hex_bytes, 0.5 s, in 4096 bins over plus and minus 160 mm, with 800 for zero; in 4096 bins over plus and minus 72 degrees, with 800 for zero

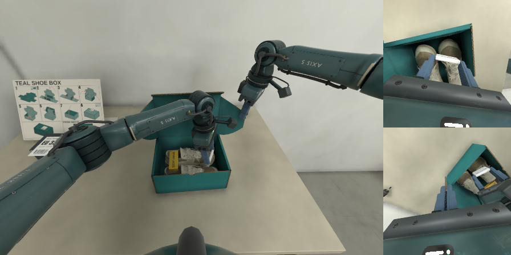R 183 314 459, -13 99 5, -58 -4 -82, 2. L 63 430 378, 17 98 -5, -34 1 -94, 54. Base. Head 0 39. Camera 562, 0 63 78, 100 0 0

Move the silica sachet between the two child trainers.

800800800800800800FF26988727B17EE74EB348B1800800800800800
